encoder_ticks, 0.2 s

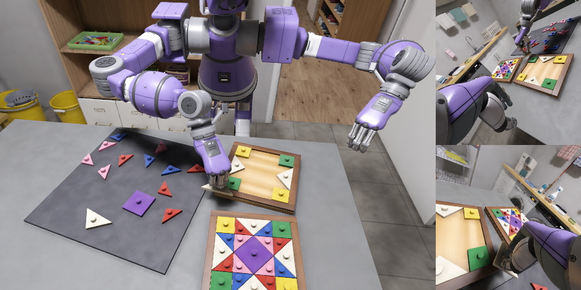R joints 118 25 -88 98 61 -63 46, 565 37 68, 0 0 -100, 84 55 0, 2, tips 15 33 125, 16 57 126, 7 44 66, -10 41 59. L joints 31 82 20 102 104 -78 -29, 446 404 150, 0 0 -100, -76 65 0, 25, tips 15 -27 124, 21 -67 125, 4 -67 125, -12 -67 122. Torso joints 365. Base. Camera 1040 86 638, -74 -8 -67, -11 99 1
3386,2333,1046,3161,2746,1329,2567,2,15,33,125,16,57,126,7,44,66,-10,41,59,2405,2980,2272,3214,3232,1155,1722,25,15,-27,124,21,-67,125,4,-67,125,-12,-67,122,365,0,0,2048

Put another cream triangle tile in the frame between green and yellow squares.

3380,2247,1050,3124,2722,1306,2603,0,16,41,123,18,49,124,7,44,67,-10,41,59,2405,2979,2272,3214,3232,1155,1721,25,15,-27,124,21,-67,125,4,-66,125,-12,-67,122,365,0,0,2048
